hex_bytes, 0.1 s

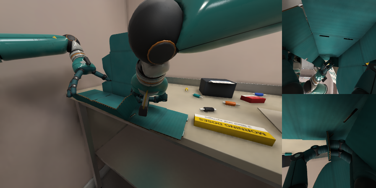R 22 127 312, 1 68 73, -99 -11 12, 0, tips 0 -10 129, 12 6 129, -12 6 130. L -182 109 381, 53 79 -32, 48 4 88, 126, tips 0 101 126, 12 -99 131, -12 -95 134. Base. Head 22 19. Camera 161, 0 32 95, 100 0 0

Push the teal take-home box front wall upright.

7FF80680186C7F184DFFF800800800800800800800800800800800800800800800000800800800800800800800800800800800800800800
